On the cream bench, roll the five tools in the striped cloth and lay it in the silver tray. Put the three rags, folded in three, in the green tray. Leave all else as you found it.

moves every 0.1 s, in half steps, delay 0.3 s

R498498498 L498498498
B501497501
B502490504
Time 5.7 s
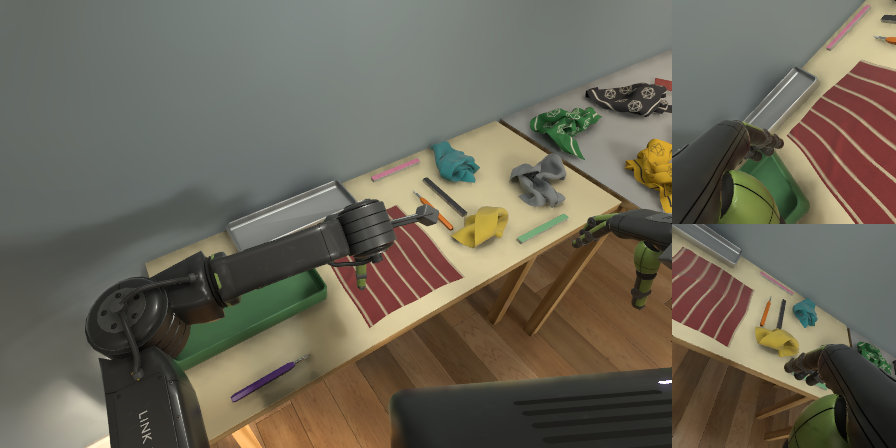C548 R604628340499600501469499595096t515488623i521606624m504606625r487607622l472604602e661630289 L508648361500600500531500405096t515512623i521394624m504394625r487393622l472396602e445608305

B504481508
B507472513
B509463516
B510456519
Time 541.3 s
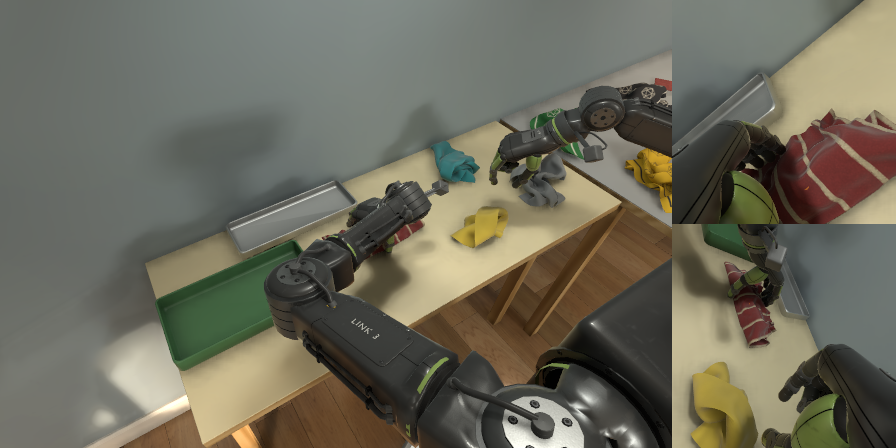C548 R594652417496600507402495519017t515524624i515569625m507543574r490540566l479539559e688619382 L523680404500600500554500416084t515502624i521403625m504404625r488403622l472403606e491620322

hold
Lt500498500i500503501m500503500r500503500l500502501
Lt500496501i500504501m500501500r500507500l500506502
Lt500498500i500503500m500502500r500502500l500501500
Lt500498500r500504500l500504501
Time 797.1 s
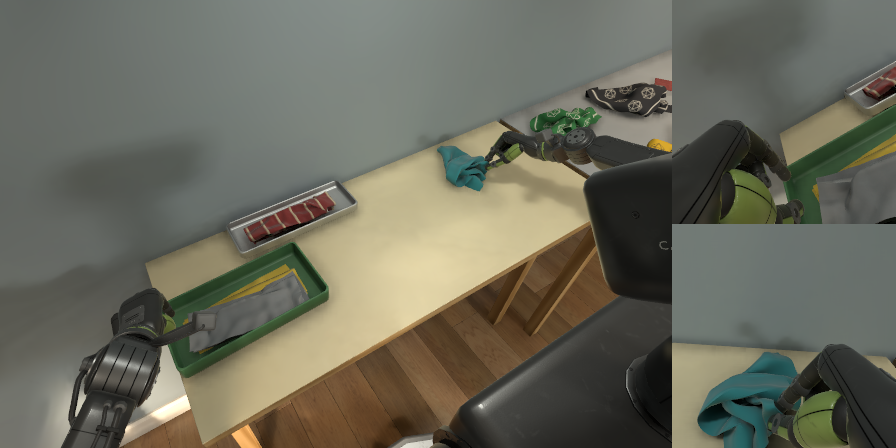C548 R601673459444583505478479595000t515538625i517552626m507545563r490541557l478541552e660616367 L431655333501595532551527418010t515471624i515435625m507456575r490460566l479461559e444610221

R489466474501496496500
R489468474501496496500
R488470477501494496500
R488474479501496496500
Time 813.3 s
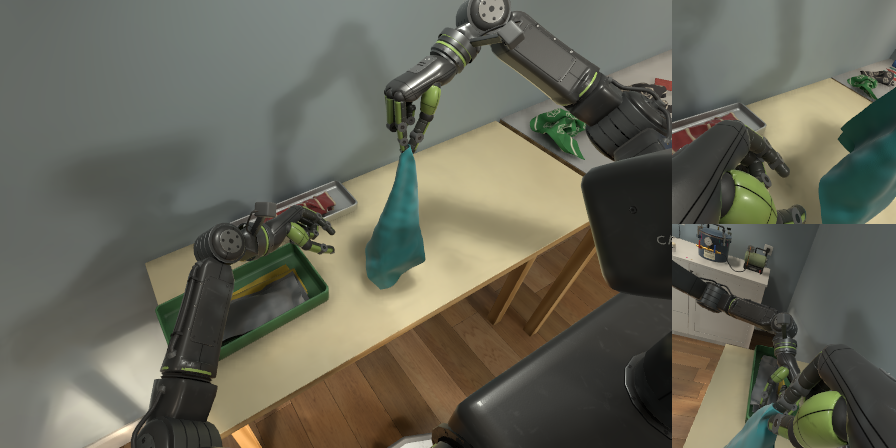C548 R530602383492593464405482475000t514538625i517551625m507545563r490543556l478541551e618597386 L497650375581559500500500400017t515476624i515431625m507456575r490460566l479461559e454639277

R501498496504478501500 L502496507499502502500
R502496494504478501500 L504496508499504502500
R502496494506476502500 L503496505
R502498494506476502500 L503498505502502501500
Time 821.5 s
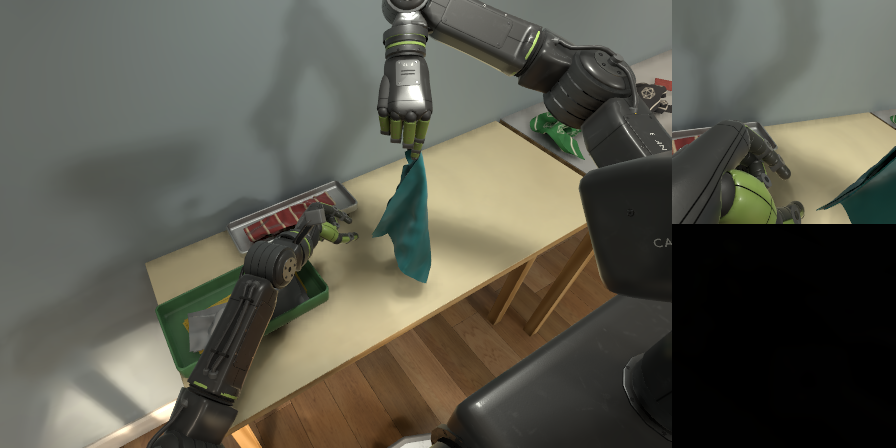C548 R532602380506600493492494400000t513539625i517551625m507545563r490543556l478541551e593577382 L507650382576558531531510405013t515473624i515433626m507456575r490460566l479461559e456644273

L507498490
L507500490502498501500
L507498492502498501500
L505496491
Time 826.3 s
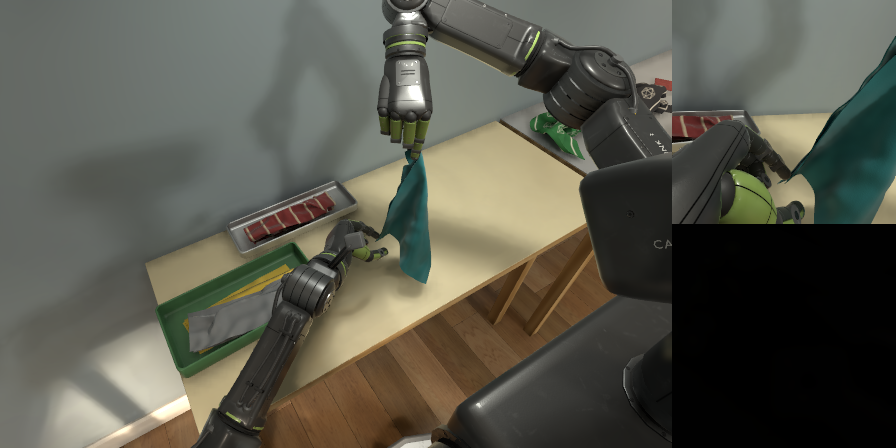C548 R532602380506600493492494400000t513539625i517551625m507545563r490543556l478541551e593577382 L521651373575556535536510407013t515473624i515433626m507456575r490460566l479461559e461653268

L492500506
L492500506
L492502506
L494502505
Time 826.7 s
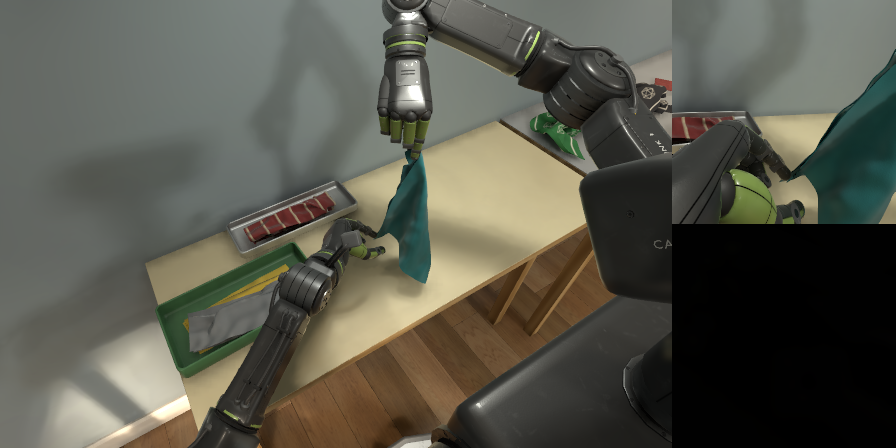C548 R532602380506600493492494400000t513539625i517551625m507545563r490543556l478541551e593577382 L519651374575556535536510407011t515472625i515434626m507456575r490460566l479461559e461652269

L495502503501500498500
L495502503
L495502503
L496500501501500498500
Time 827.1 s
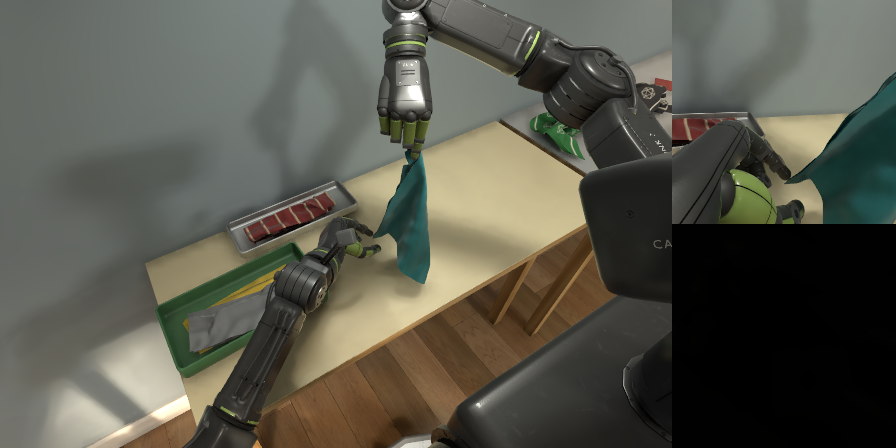C548 R532602380506600493492494400000t513539625i517551625m507545563r490543556l478541551e593577382 L517652376575556535536510407011t515472624i515434626m507456575r490460566l479461559e460651269

L497502501499498497500
L497502503499498497500
L497502501501498496500
L496502501501498496500
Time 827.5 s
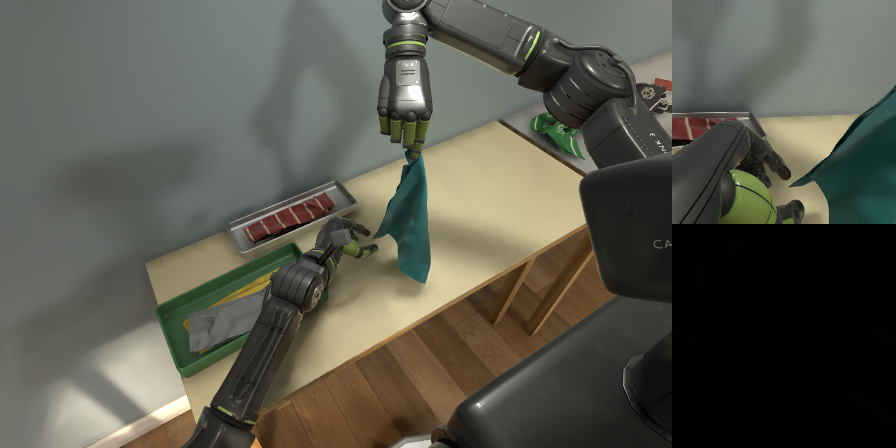C548 R532602380506600493492494400000t513539625i517551625m507545563r490543556l478541551e593577382 L516653376576555535536510407011t515472624i515434626m507456575r490460566l479461559e460651269

L496502501501498496500
L497502501501498496500
L497504501500498494500
L497502501500498494500
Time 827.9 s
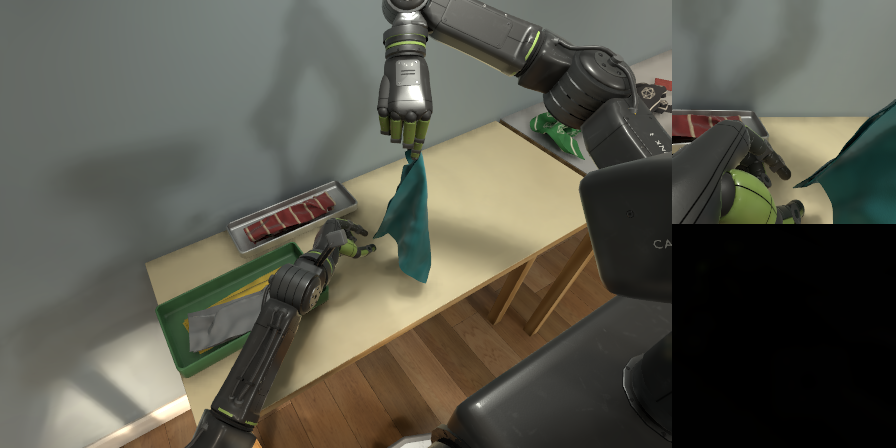C548 R532602380506600493492494400000t513539625i517551625m507545563r490543556l478541551e593577382 L515654377577553536538509408011t515472624i515434626m507456575r490460566l479461559e460652268

L498502499502498494500
L500502500502498494500
L500502500500498494500
L500502500500498494500
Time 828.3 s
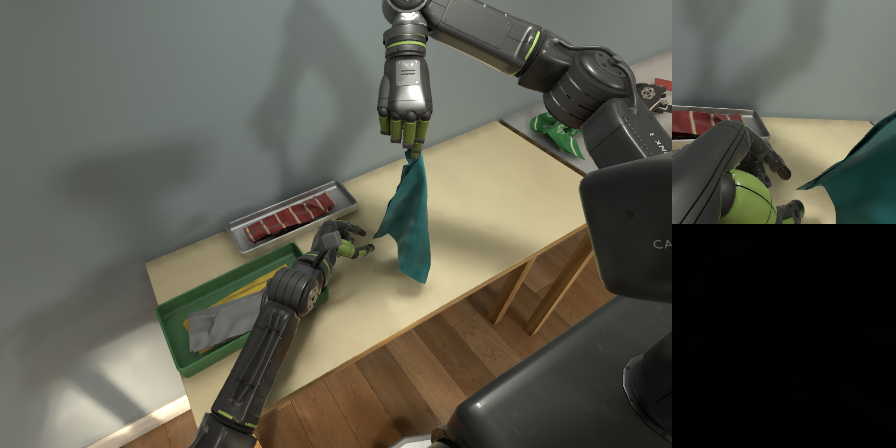C548 R532602380506600493492494400000t513539625i517551625m507545563r490543556l478541551e593577382 L514655378578549538540507408011t515472624i515434626m507456575r490460566l479461559e461652267

L499504497500496494500
L499504497500496492500
L500502500502498492500
L500502500502498494500
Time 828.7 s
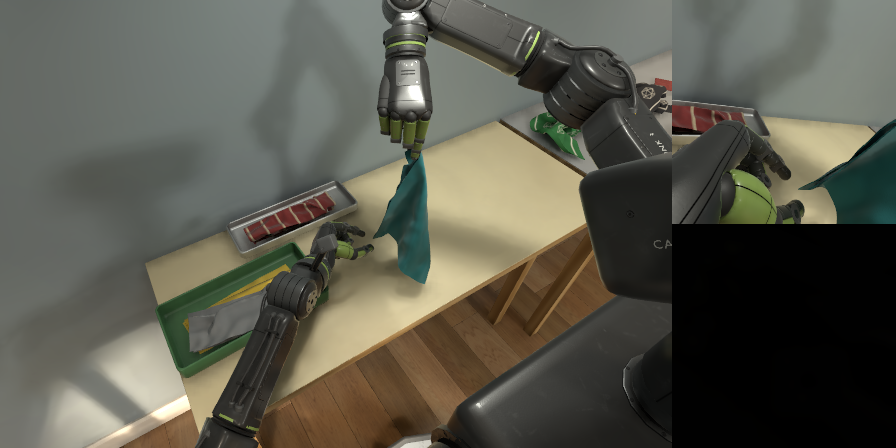C548 R532602380506600493492494400000t513539625i517551625m507545563r490543556l478541551e593577382 L514655378580546539541506409011t515472624i515434626m507456575r490460566l479461559e462654267

hold
L501498498501498498500
hold
hold
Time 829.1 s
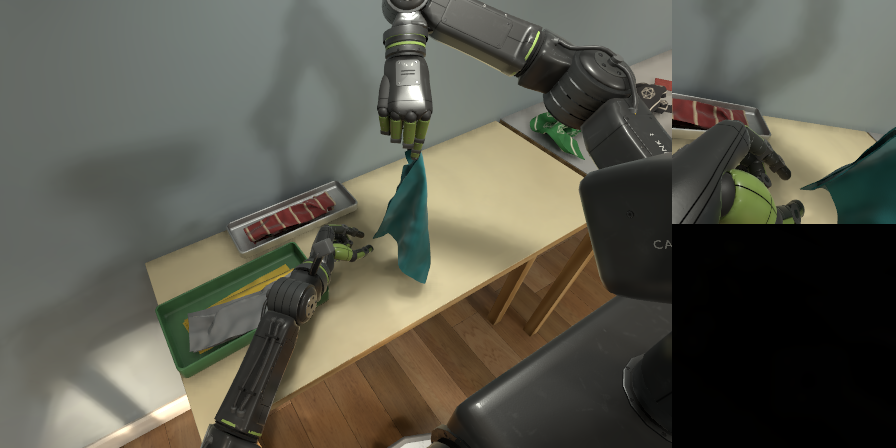C548 R532602380506600493492494400000t513539625i517551625m507545563r490543556l478541551e593577382 L514656378581541541543504410011t515472624i515434626m507456575r490460566l479461559e463655265

L504500499
L506502500
L508502502
L509502505
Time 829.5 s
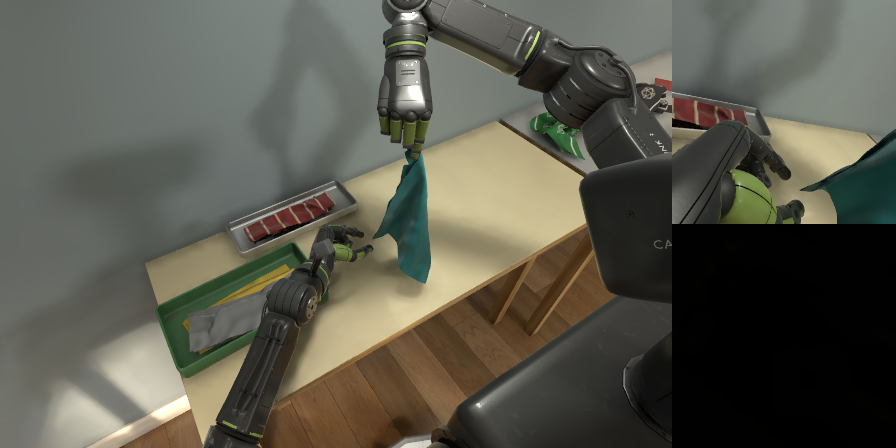C548 R532602379506600493492494400000t513539625i517551625m507545563r490543556l478541551e593577382 L514656378581540542544504410011t515472624i515434626m507456575r490460566l479461559e463655265

L511500506
L513500504
L515500507
L515498507
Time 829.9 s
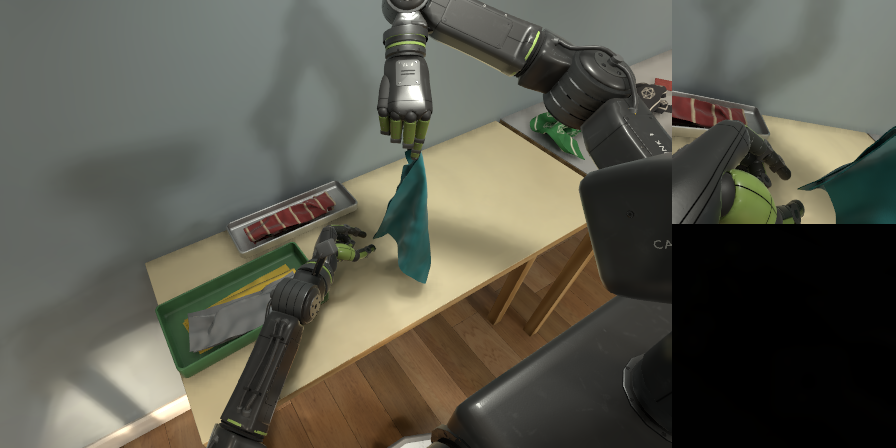C548 R532602380506600493492494400000t513539625i517551625m507545563r490543556l478541551e593577382 L515657379581540542544504410011t515472624i515434626m507456575r490460566l479461559e464656266

L513496504
L510498503
L508498502
L506498502
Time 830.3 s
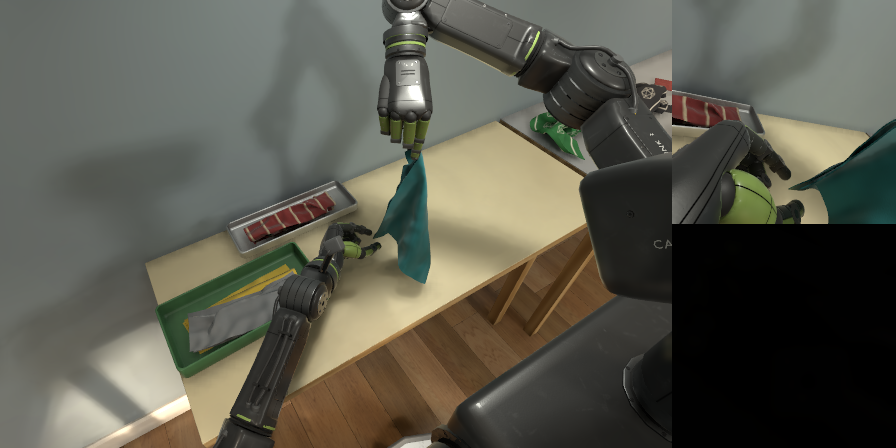C548 R532602380506600493492494400000t513539625i517551625m507545563r490543556l478541551e593577382 L518657381581540542544504410011t515472624i515434626m507456575r490460566l479461559e467658268

hold
hold
hold
Lt500496500i500506500
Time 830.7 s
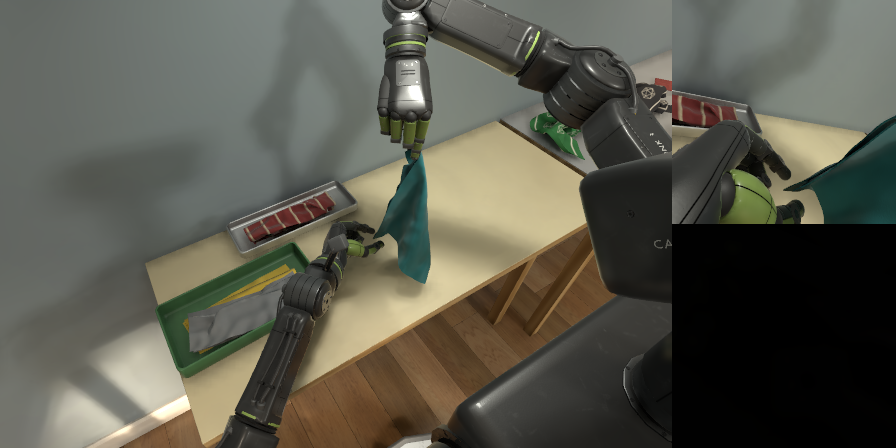C548 R532602380506600493492494400000t513539625i517551625m507545563r490543556l478541551e593577382 L519657382581540542544504410011t515472624i515434626m507456575r490460566l479461559e468658269

hold
Lt500496500i500507499
Lt500496500i501507499
Lt500496500i501506500
Lt500496500
Lt500496500i501505500
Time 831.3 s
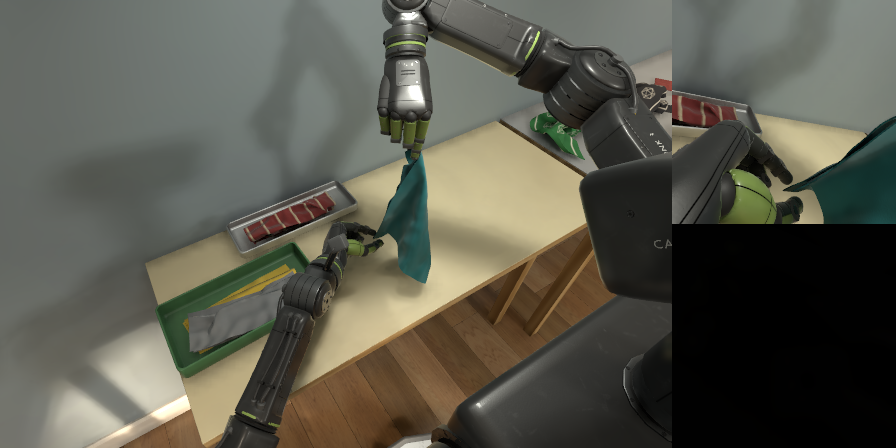C548 R532602380506600493492494400000t513539625i517551625m507545563r490543556l478541551e593577382 L519657382581540542544504410005t515468624i515440626m507456575r490460566l479461559e468658269

Lt500496500
Lt500496500i501504499
Lt500495500i501505499
Lt500495500
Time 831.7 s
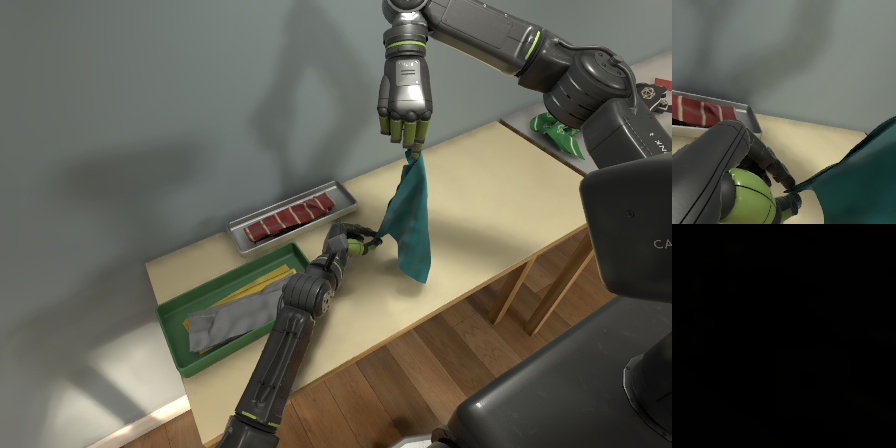C548 R532602380506600493492494400000t513539625i517551625m507545563r490543556l478541551e593577382 L519657382581540542544504410000t515463624i517446626m507456575r490460566l479461559e468658269

Lt500494500
Lt500493499i500506498
Lt500492499i500503499
Lt500493497i500507498m500500499
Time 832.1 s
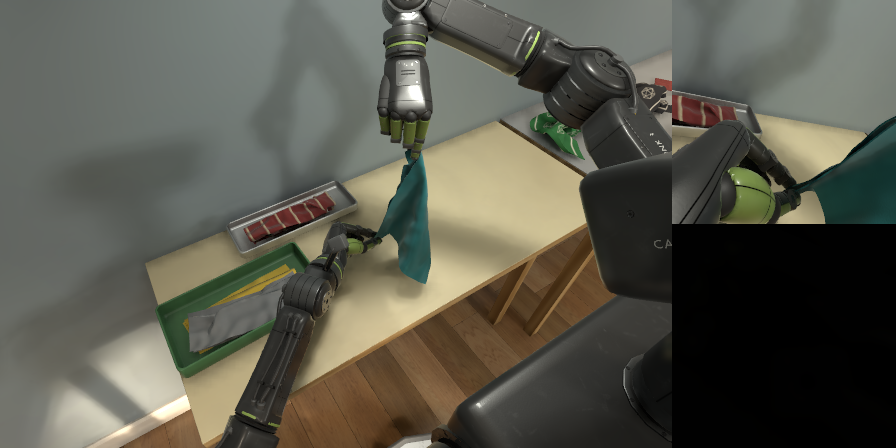C548 R532602380506600493492494400000t513539625i517551625m507545563r490543556l478541551e593577382 L519657382581540542544504410000t515461625i517447626m507456575r490460566l479461559e468658269

Lt501489496i502512496m500500497r500500497l500499498
Lt501486495i503516494l501500497
Lm500500497r500500497l501500497
Lm500500497r500500497l501499497
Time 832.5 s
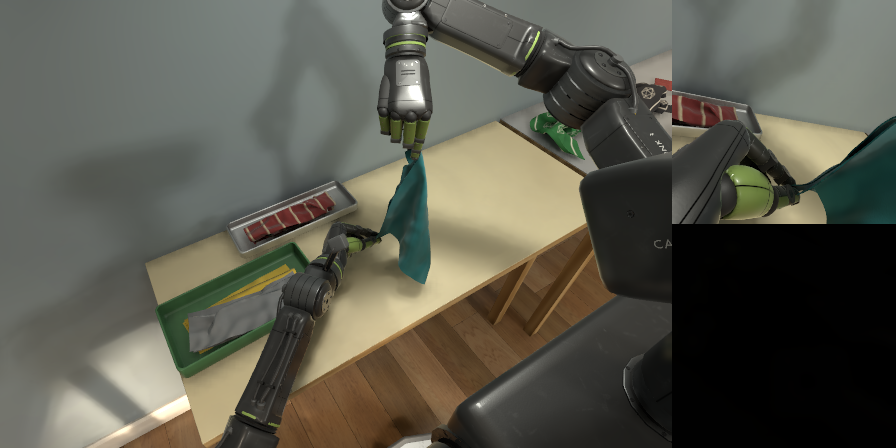C548 R532602380506600493492494400000t513539625i517551625m507545563r490543556l478541551e593577382 L519657382581540542544504410000t515458626i516446626m507456575r490460566l479461559e468658269

Lm500500497r500500497l500500498
Lm500500497r500500497l500500498
Lm500500497r500500497l500500498
Lm500500497l500499498
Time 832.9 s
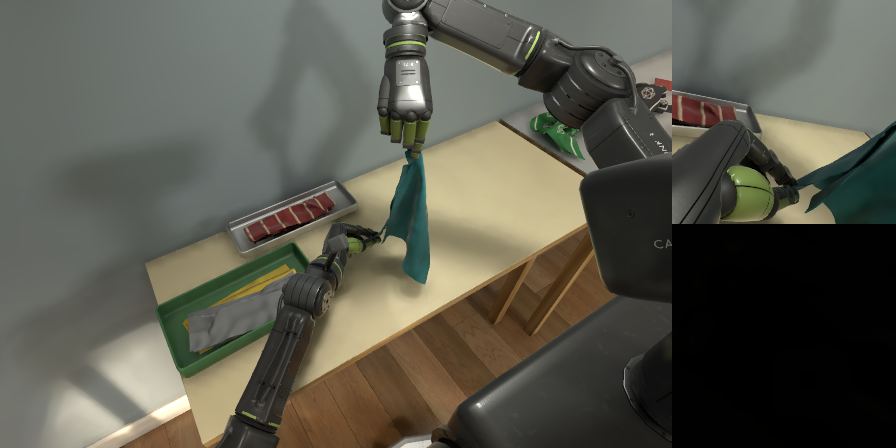C548 R532602380506600493492494400000t513539625i517551625m507545563r490543556l478541551e593577382 L519657382581540542544504410000t514458625i518448626m507456571r490460562l479461556e468658269

Lm500500497r500499498l500499498
Lm500500497
Lr499499498l500499499
Lm500499498r499499499l500499499
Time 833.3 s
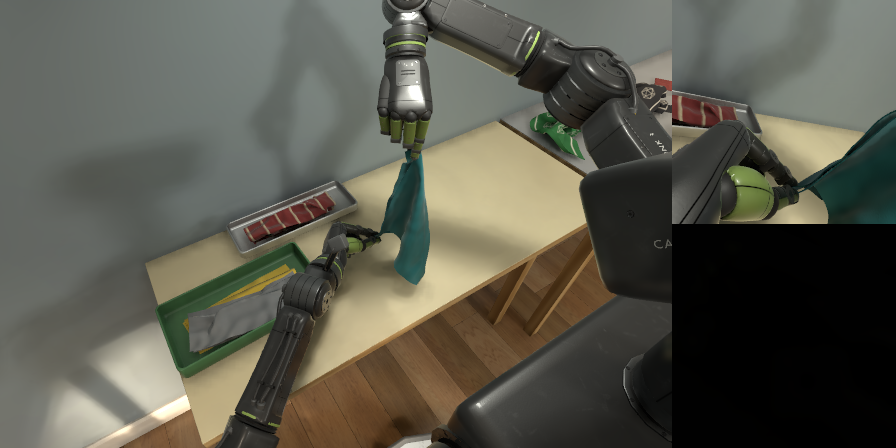C548 R532602380506600493492494400000t513539625i517551625m507545563r490543556l478541551e593577382 L519657382581540542544504410000t514458625i518448626m507456567r491460559l479460553e468658269

hold
Lr500498499l500499499
hold
hold
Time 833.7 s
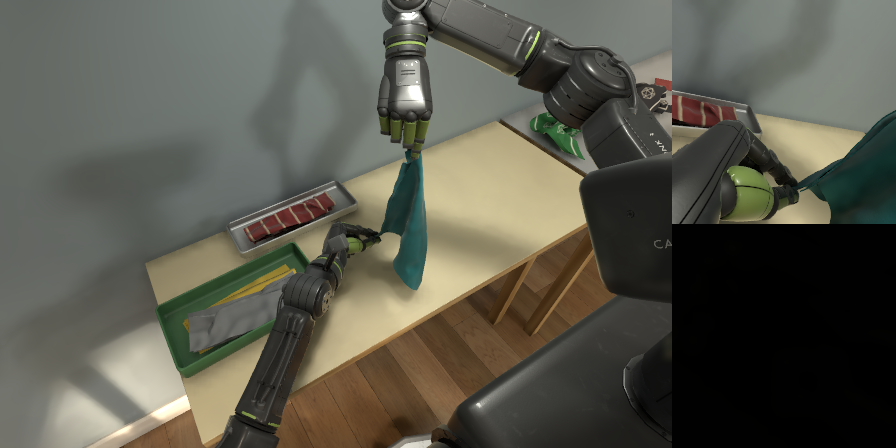C548 R532602380506600493492494400000t513539625i517551625m507545563r490543556l478541551e593577382 L519657382581540542544504410000t514458625i518448626m507456564r490459557l478459551e468658269

hold
L499494497
L493490496499498504500
L487486494498498506500
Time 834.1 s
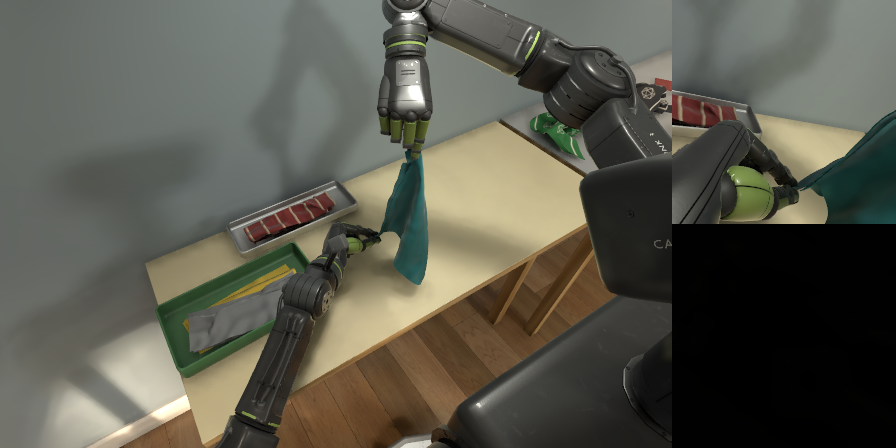C548 R532602380506600493492494400000t513539625i517551625m507545563r490543556l478541551e593577382 L519657382581540542544504410000t514458625i518448626m507455563r490457556l478458551e468658269

L483484493498498506500
L480482491497496510500
L474478490498496512500
L472476489498496512500
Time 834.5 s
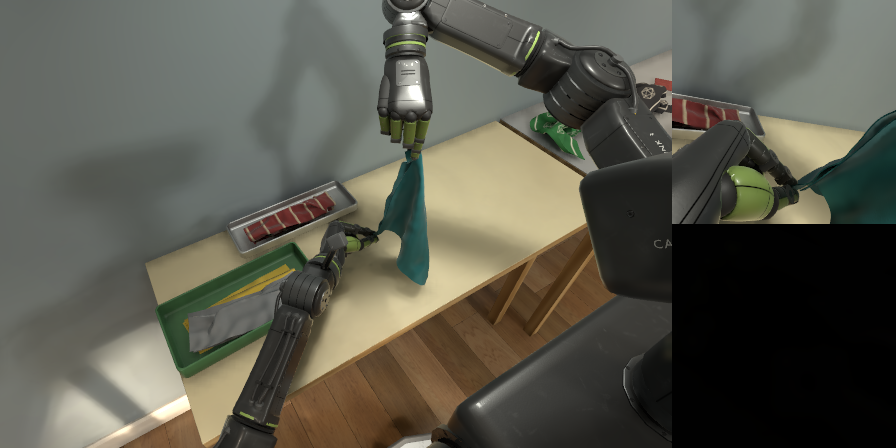C548 R532602380506600493492494400000t513539625i517551625m507545563r490543556l478541551e593577382 L518656381580542542545504411000t514458625i518448626m507455563r490457556l478458551e467658269

L474478490497496510500
L478480489497496510500e480482498
L482482492498496508500
L487486494498498506500
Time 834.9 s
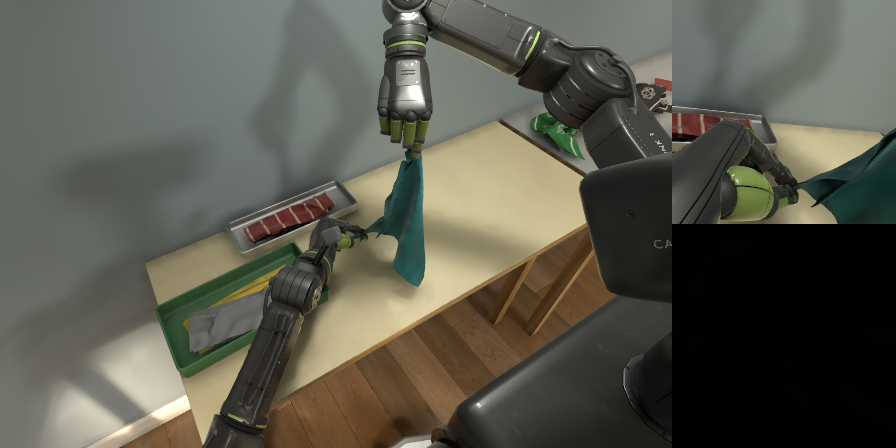C548 R532602380506600493492494400000t513539625i517551625m507545563r490543556l478541551e593577382 L512652379575549544547506412000t514457625i518448626m507455563r490457556l478458551e464655268

L491492495
L497494497499500502500
hold
hold
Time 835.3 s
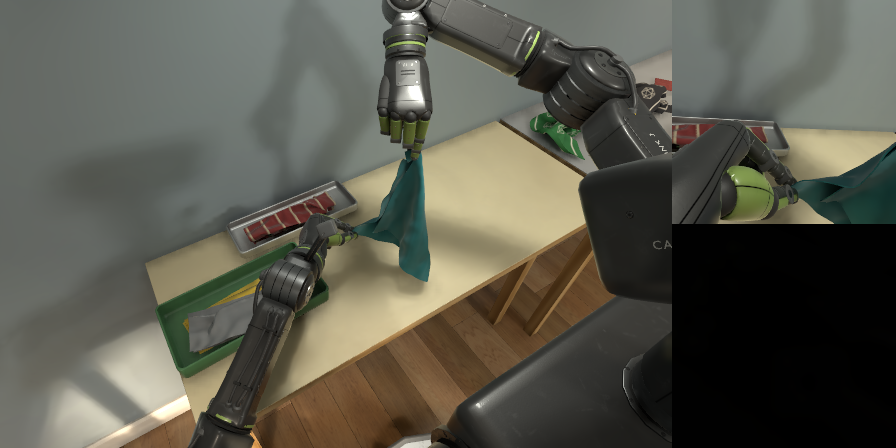C548 R532602380506600493492494401000t513539625i517551625m507545563r490543556l478541551e593577382 L507649378571554545549507413000t514457625i518448626m507455563r490457556l478458551e460652267

hold
hold
hold
hold
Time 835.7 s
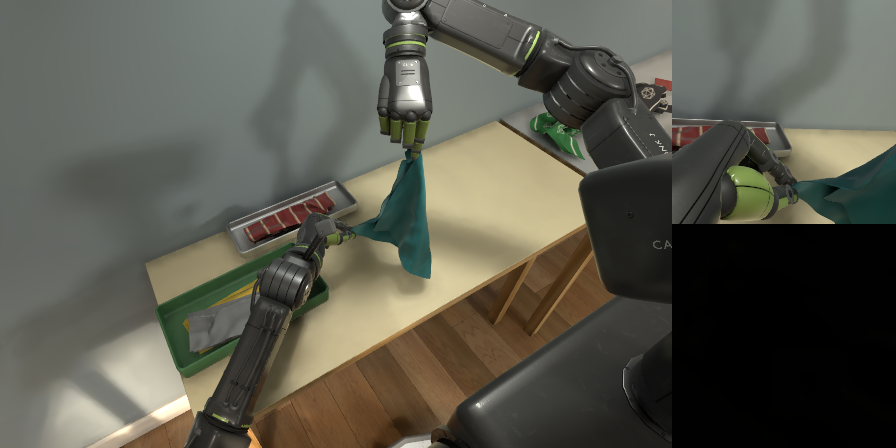C548 R532602380506600493492494400000t513539625i517551625m507545563r490543556l478541551e593577382 L507649378571555544549507413000t514457625i518448626m507455563r490457556l478458551e460651267

hold
hold
hold
hold
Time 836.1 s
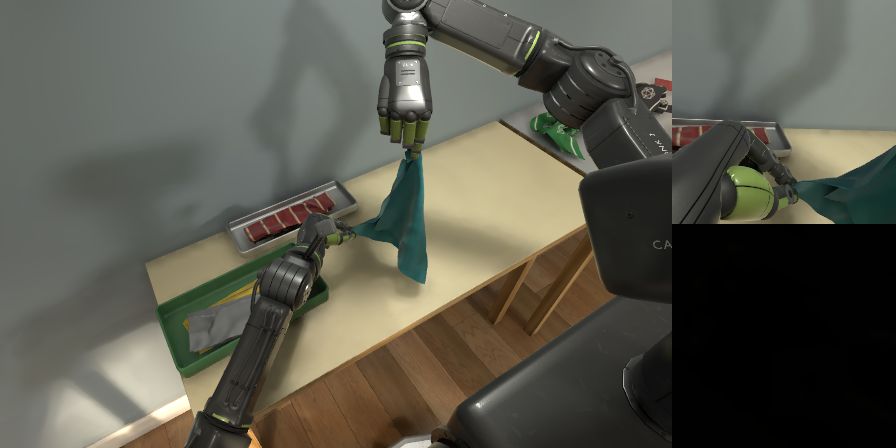C548 R532602379506600493492494400000t513539625i517551625m507545563r490543556l478541551e593577382 L507649378571555544549507413000t514457625i518448626m507455563r490457556l478458551e460651267

hold
hold
hold
hold
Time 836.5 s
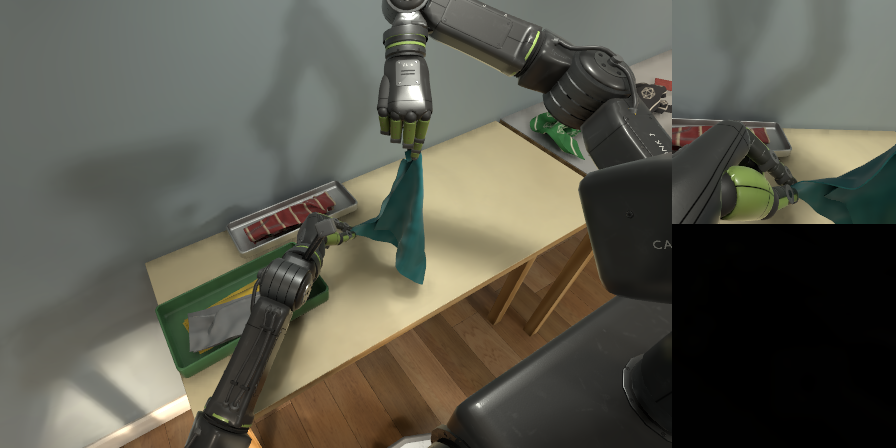C548 R532602380506600493492494400000t513539625i517551625m507545563r490543556l478541551e593577382 L507649378571555544549507413000t514457625i518448626m507455563r490457556l478458551e460652267

hold
hold
hold
R502498501499502502500 L497492497499498502500
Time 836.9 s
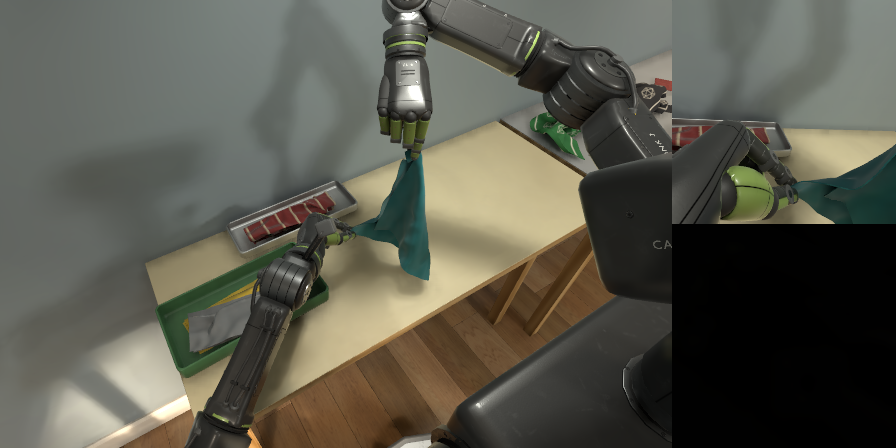C548 R532602380506600493492494400000t513539625i517551625m507545563r490543556l478541551e593577382 L507649378571555544549507413000t514457625i518448626m507455563r490457556l478458551e460652267

R503500503501506503500 L491488495500498506500
R503500505503510505500e516494503 L486482491500496508500
R502500507504512508500 L482478490497496510500
R501502509504514508500 L478472489496494513500
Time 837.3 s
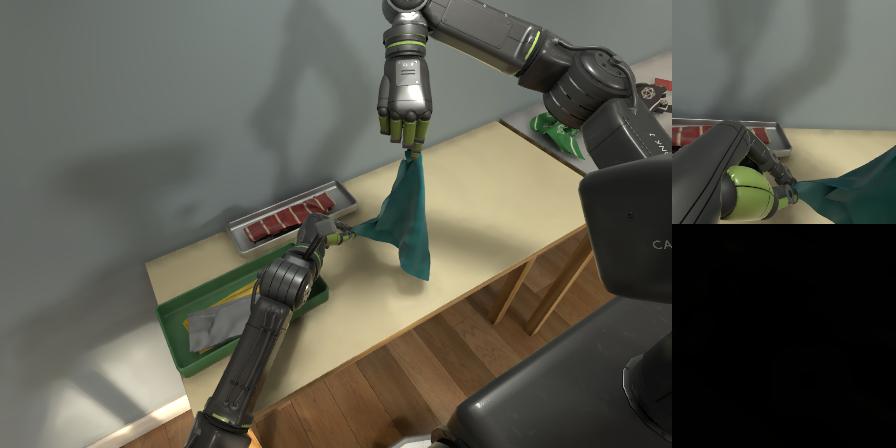C548 R532602380506600493492493401000t513539625i517551625m507545563r490543556l478541551e593577382 L506648378570556545549507413000t514457625i518448626m507455563r490457556l478458551e460651267

R500504513503518509500 L474466488497494518500
R498504512505518510500 L473462487497494518500
R498504512505518510500 L473460487495494517500
R496506511503518509500 L473462487495494517500
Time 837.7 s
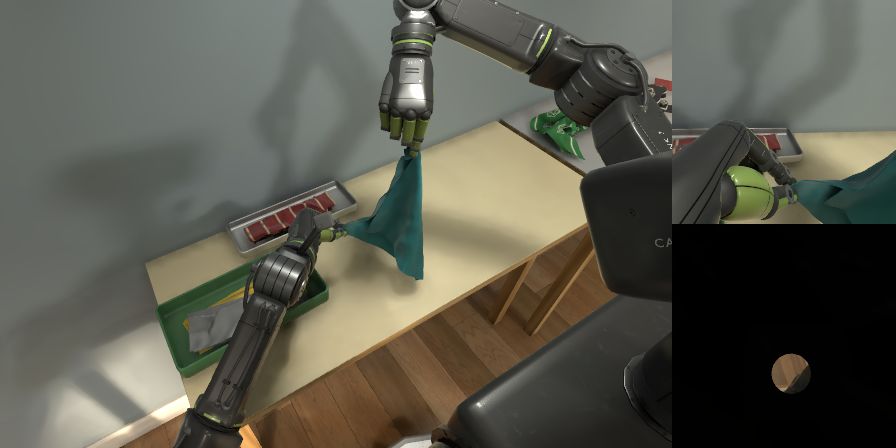C548 R532603382501600495483495402000t513539625i517551625m507545563r490543556l478541551e597577383 L502644376564562546552510415000t514457625i518448626m507455563r490457556l478458551e457648267

R496506511504518508500 L474460488495494517500
R496506511506516508500 L474460488495494517500
R494508511505516510500 L476460488495494517500
R492508512503516509500 L478460489495494517500
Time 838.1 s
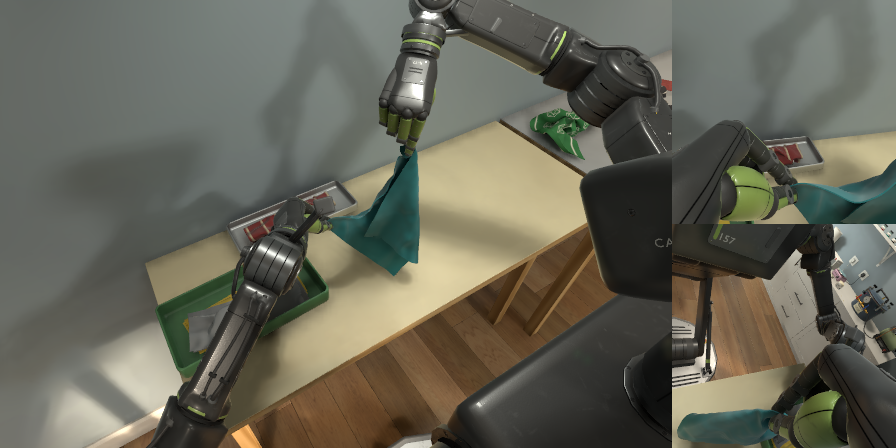C548 R531604385493600498470497405000t513539625i517551625m507545563r490543556l478541551e603578384 L495636373553571547554514417000t514457625i518448626m507455563r490457556l478458551e453642269

R492508512503516509500 L478458489494494519500
R491510510504516508500e515500500 L478456489492494518500
R489510509504516508500 L478456489492494518500
R489510509503514509500 L478454491494494519500
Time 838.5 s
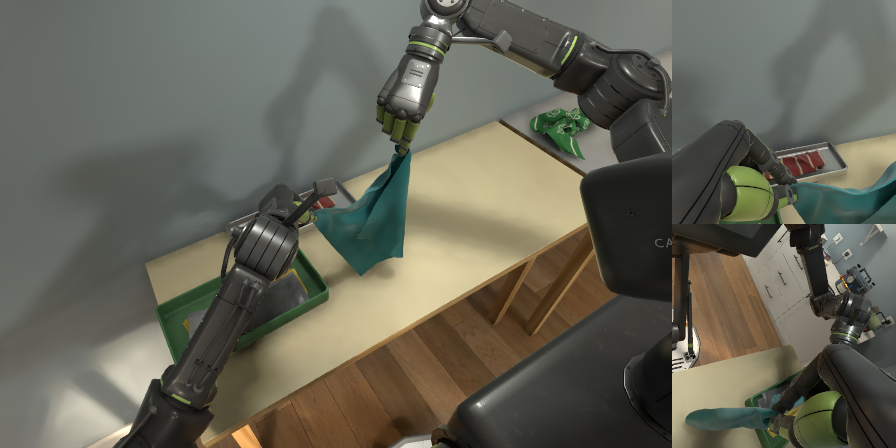C548 R529606388488599503460498408000t513539625i517551625m507545563r490543556l478541551e608580384 L490629371543578546556517419000t514457625i518448626m507455563r490457556l478458551e449635272

R487512508503514509500 L480454491494494519500e490454520
R487510507504512508500 L483460493493496517500
R490508505503510505500 L485468493494496513500
R492508504501508503500 L492476493497498510500
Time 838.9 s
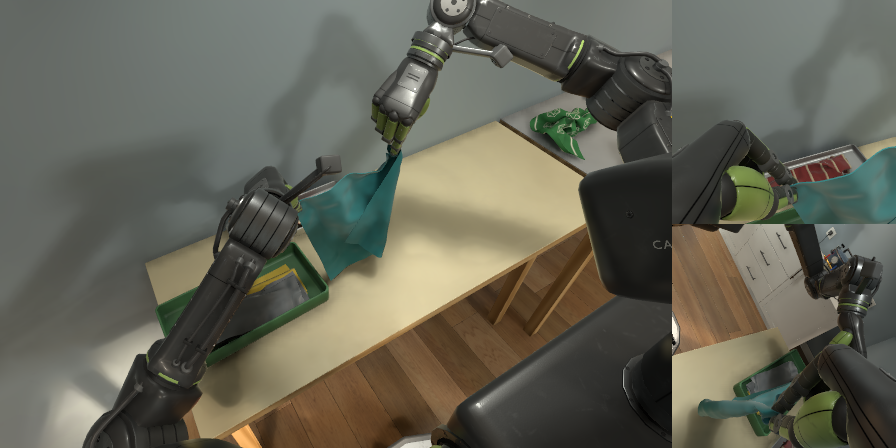C548 R526609391481598508449497414000t513539625i517550625m507545563r490543556l478541551e612581385 L483619369527586543557522421000t514457625i518448626m507455563r490457556l478458551e447626277

R493504502501504503500 L495480494498498508500
R498500499501502503500 L499488497
hold
hold
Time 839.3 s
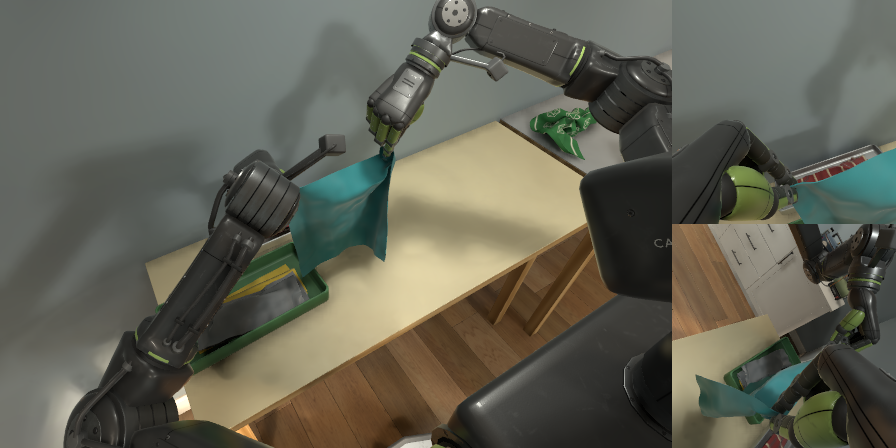C548 R524611393479597511443496418000t512539625i517550625m507545563r490543556l478541551e613582385 L480613368518590540557524422000t514457625i518448626m507455563r490457556l478458551e445619280

R501498498
hold
hold
hold
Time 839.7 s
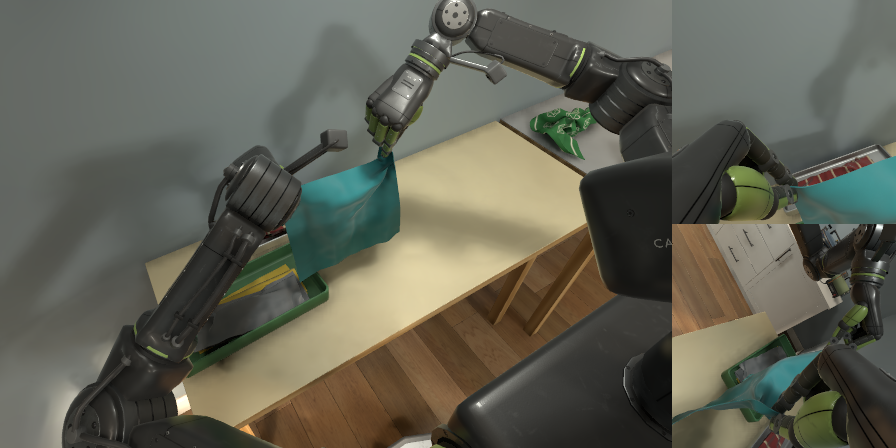C548 R523612393478597512441496419000t512539625i517550625m507545563r490543556l478541551e613583385 L479611367515591539557524422000t514457625i518448626m507455563r490457556l478458551e445618281

hold
hold
hold
hold
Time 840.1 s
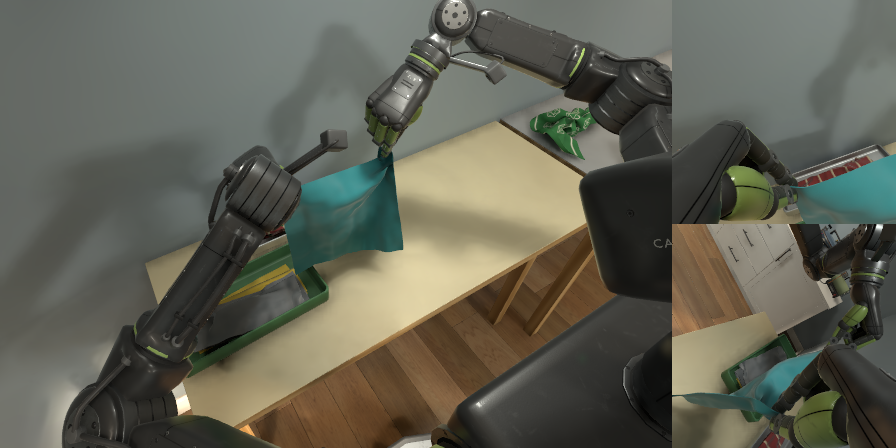C548 R523612394478597512441496419000t512539625i517550625m507545563r490543556l478541551e613583385 L479611367515591539557524422000t514457625i518448626m507455563r490457556l478458551e445618281

hold
hold
hold
hold
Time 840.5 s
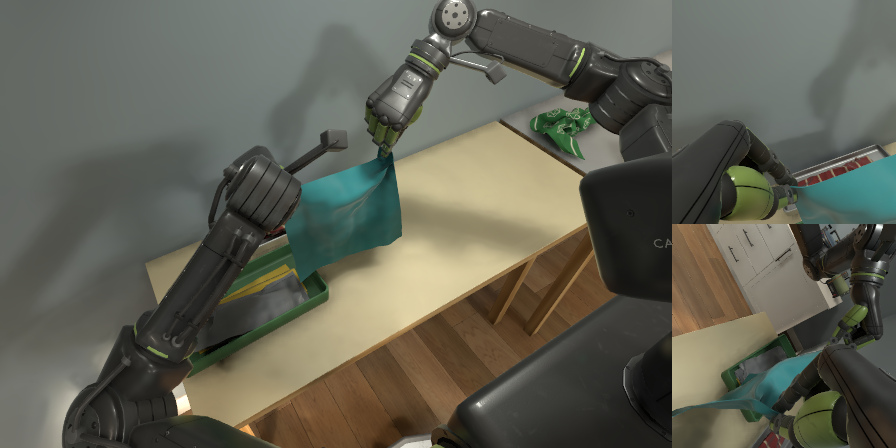C548 R523612393478597512441496419000t512539625i517550625m507545563r490543556l478541551e613583385 L479611367515591539557524422000t514457625i518448626m507455563r490457556l478458551e445618281

hold
hold
hold
hold
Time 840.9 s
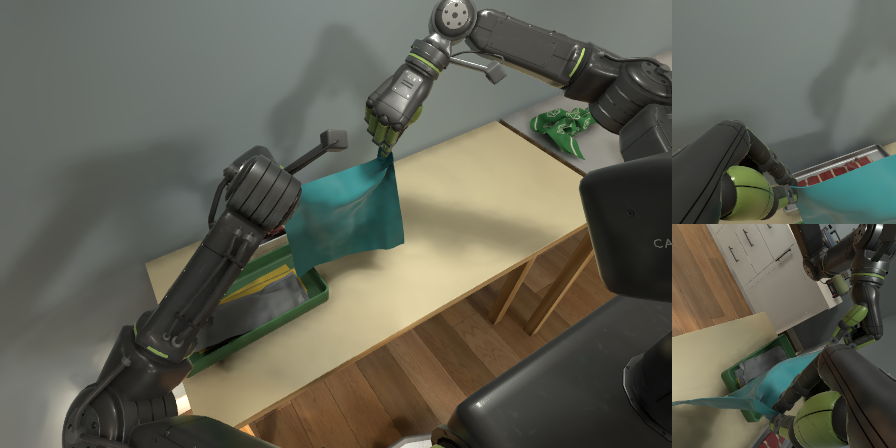C548 R523612393478597512442496419000t512539625i517550625m507545563r490543556l478541551e613583385 L479611367515591539557524422000t514457625i518448626m507455563r490457556l478458551e445618281

hold
hold
hold
hold
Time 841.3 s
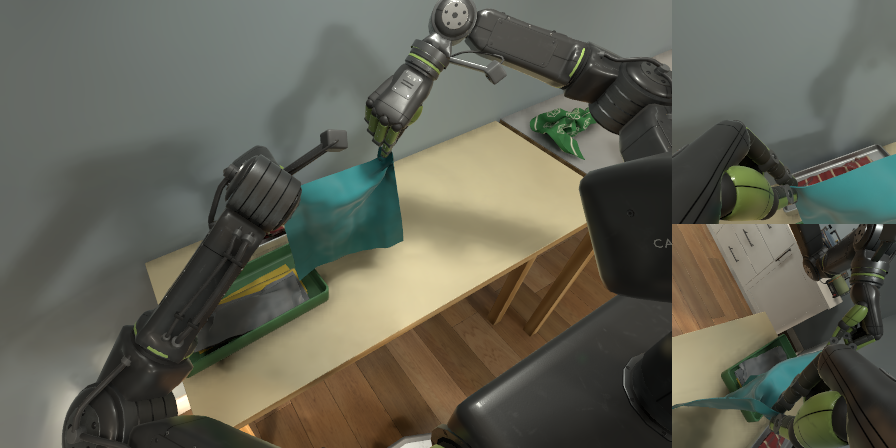C548 R523612393478597512442496419000t512539625i517550625m507545563r490543556l478541551e613583385 L479611367515591539557524422000t514457625i518448626m507455563r490457556l478458551e445618281

hold
hold
hold
hold
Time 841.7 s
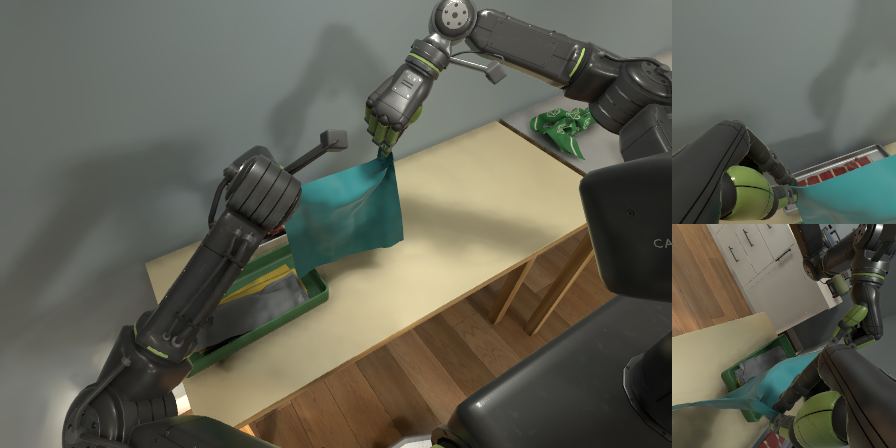C548 R523612393478597512442496419000t512539625i517550625m507545563r490543556l478541551e613583385 L479611367515591539557524422000t514457625i518448626m507455563r490457556l478458551e445618281

hold
hold
hold
hold
R497498495499500502500 L497498495
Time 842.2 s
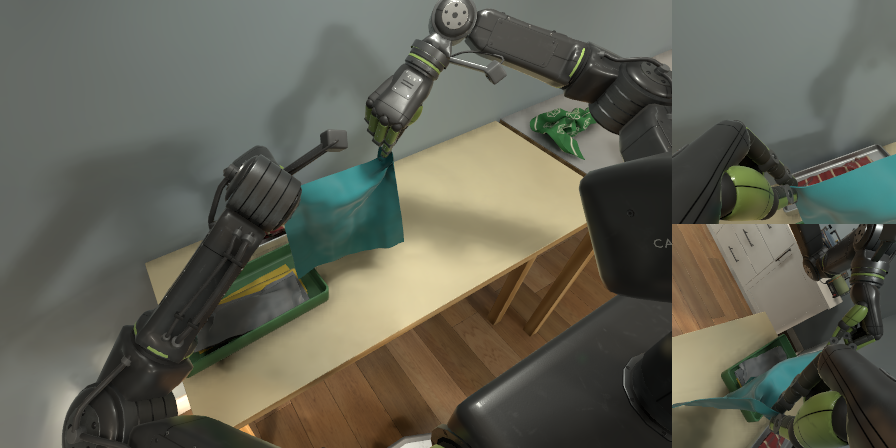C548 R523612393478597512442496419000t512539625i517550625m507545563r490543556l478541551e613583385 L479611367515591539557524422000t514457625i518448626m507455563r490457556l478458551e445618281

R494498494497498503500 L492496493
R490498491496498505500 L487496489498500499500
R485498489496498507500 L481496486
R481498486495496509500 L476494484497502501500
R478498483494496511500 L472494481496502501500
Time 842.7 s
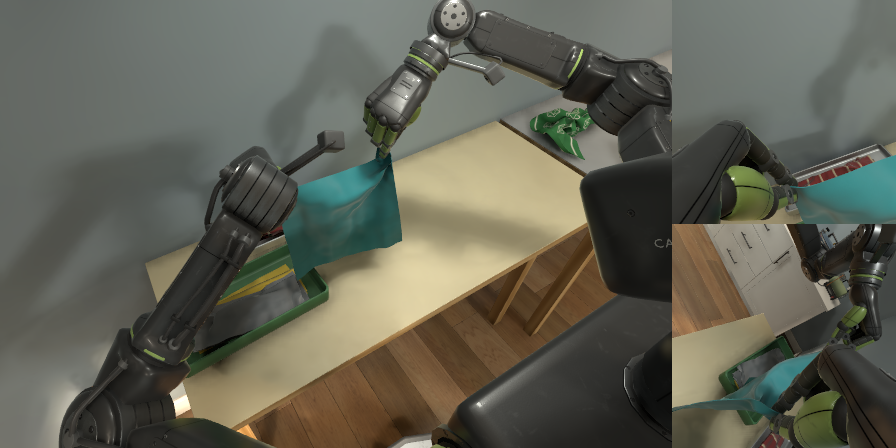C548 R522612393476597510442494419000t512539625i517550625m507545563r490543556l478541551e613583385 L478611367515591539557524422000t514457625i518448626m507455563r490457556l478458551e445618280

R472498481494496513500 L467494479496500499500
R469498478493494515500 L464494476496502499500
R467498477494494513500 L462494475496502501500
R467498477494496511500e481508500 L462494475496502501500
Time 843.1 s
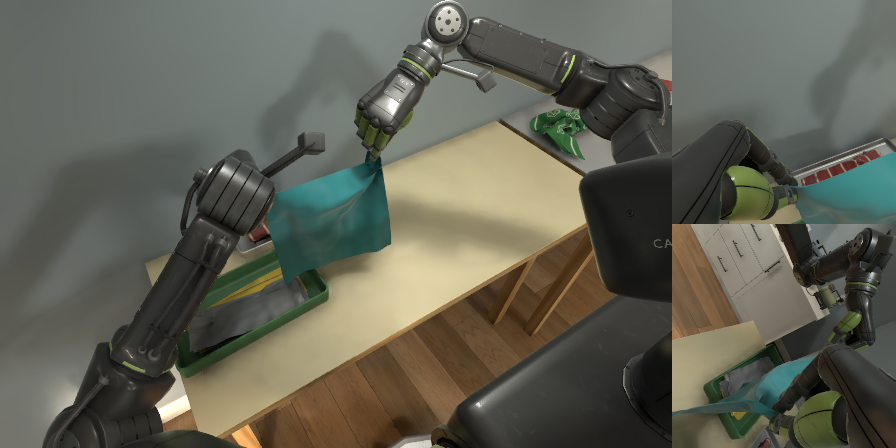C548 R517612390469595505445487418000t512539625i517550625m507545563r490543556l478541551e611586385 L472611363516592537557522421000t514457625i518448626m507455563r490457556l478458551e443617275

R467498477496496511500e484506499 L462494475496502499500
R468498475499496510500 L462494475496500499500
R468498475500498508500 L464496474496500501500
R465498477500500506500 L464496476496502501500
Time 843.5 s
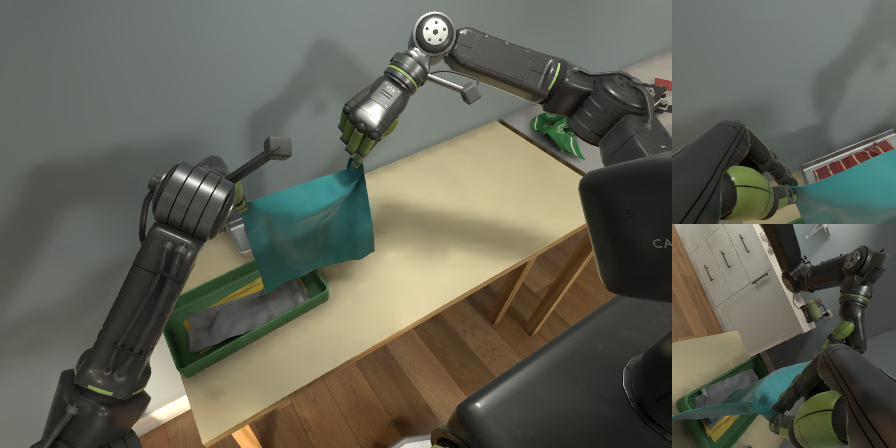C548 R509612385460592500450478416000t512539625i517550625m507545563r490543556l478541551e607589386 L464610358516593534555520419000t514457625i518448626m507455563r490457556l478458551e441616268

R465500477503500505500 L462498475494502498500
R466500475503500505500 L462498475
R466498475503500505500 L464498476496500501500
R464498474503498503500e468494494 L464496474496502501500
